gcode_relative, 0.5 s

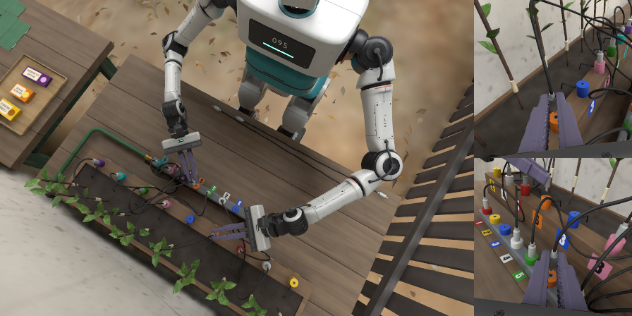R 589 -71 98, 64 65 -42, 71 -70 0, 11. L 701 103 162, 58 -70 -42, -77 -64 0, 11. Base. Camera 632 154 1040, -20 -13 -97, -50 86 -2

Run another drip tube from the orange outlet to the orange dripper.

T1 G91 G1 X0.9 Y1.1 Z-3.7 A0.0 B0.0 C0.0 S0.4
T2 G91 G1 X0.4 Y-1.4 Z-3.1 A0.0 B0.0 C0.0 S0.4
